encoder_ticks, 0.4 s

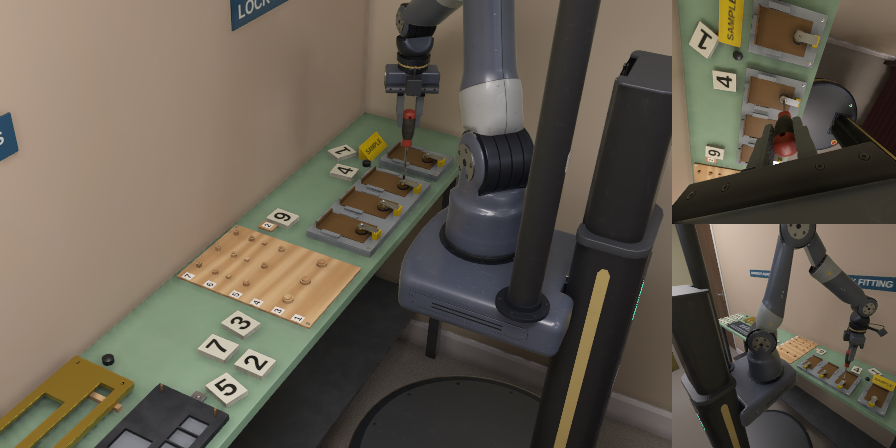R joints 44 25 103 1 53 16, 327 -256 178, -1 2 -100, -87 -48 0, 26. Torso joints 473. Base. Camera -260 1253 1008, 37 -74 -57, -89 -46 2
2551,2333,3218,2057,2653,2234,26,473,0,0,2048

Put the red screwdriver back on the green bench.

2527,2265,3212,2061,2714,2157,17,473,0,0,2048
